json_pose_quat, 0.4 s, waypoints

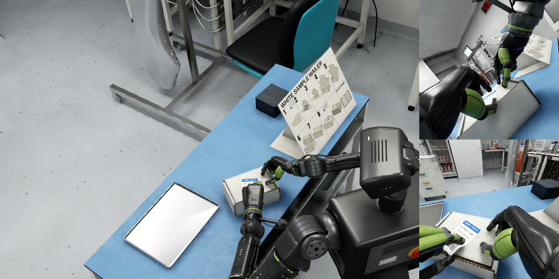R 497 183 93, 5 64 -77, 99 6 11, 15, tips 15 26 124, 15 69 125, 7 43 74, -10 40 66, -21 39 59. L 441 232 98, 65 -24 -72, -67 26 -69, 15, tips 13 -26 124, 15 -68 126, 7 -44 74, -10 -40 66, -21 -39 59. Base. Camera -613 558 1593, 67 -11 -73, -27 -96 -11
{"right": {"position": [0.497, 0.183, 0.093], "rotation": [0.208, -0.631, -0.697, -0.270], "gripper": 0.015, "thumb": [0.015, 0.026, 0.124], "index": [0.015, 0.069, 0.125], "middle": [0.007, 0.043, 0.074], "ring": [-0.010, 0.040, 0.066], "little": [-0.021, 0.039, 0.059]}, "left": {"position": [0.441, 0.232, 0.098], "rotation": [0.215, -0.525, 0.764, -0.307], "gripper": 0.015, "thumb": [0.013, -0.026, 0.124], "index": [0.015, -0.068, 0.126], "middle": [0.007, -0.044, 0.074], "ring": [-0.010, -0.040, 0.066], "little": [-0.021, -0.039, 0.059]}, "base": [0.000, 0.000, 0.000]}

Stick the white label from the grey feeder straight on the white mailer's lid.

{"right": {"position": [0.497, 0.181, 0.082], "rotation": [0.202, -0.634, -0.698, -0.266], "gripper": 0.024, "thumb": [0.000, 0.017, 0.124], "middle": [0.007, 0.044, 0.073]}, "left": {"position": [0.444, 0.238, 0.100], "gripper": 0.012, "thumb": [0.016, -0.029, 0.123], "little": [-0.021, -0.040, 0.059]}}
